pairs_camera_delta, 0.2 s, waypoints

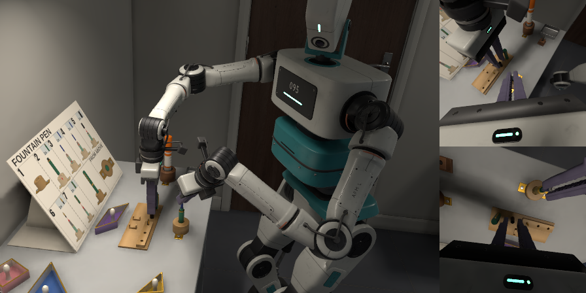R -203 180 1233, -8 89 46, 3 46 -89, 26. L -104 148 1166, -42 42 80, 82 -21 54, 6. Camera 782, 7 -89 -45

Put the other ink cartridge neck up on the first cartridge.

R: position x=+0 y=+4 z=+2 | L: position x=-1 y=+5 z=+2 rotation rx=-0.1 ry=-0.1 rz=+0.0 grip=-1
